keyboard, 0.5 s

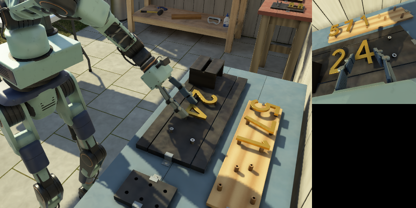R 108 582 770, 68 64 -36, -47 0 -88, 69. Base. Camera 633, 0 60 80, 100 0 0

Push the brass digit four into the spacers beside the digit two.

> f10 x10
